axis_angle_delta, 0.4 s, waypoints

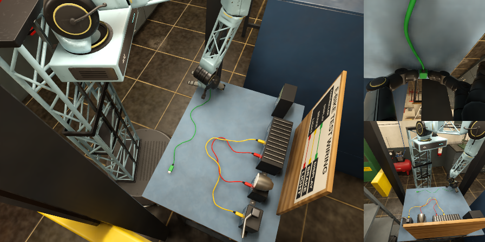R 488 262 6, 16 48 -86, -93 37 3, 18, tips 0 -24 157, 30 125 157, 0 17 160, -30 125 157. Base. Camera 409 -576 1038, -7 50 -86, 100 4 -5

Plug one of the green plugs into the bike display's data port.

position: -0.2 0.0 -0.4; rotation: 0.22 0.93 -0.29 0.6; gripper: 0.0; thumb: 0.0 0.9 -0.3; index: 0.0 -0.5 0.4; middle: 0.0 -1.6 -0.8; ring: 0.0 -0.4 0.4
base: 0.0 0.0 0.0
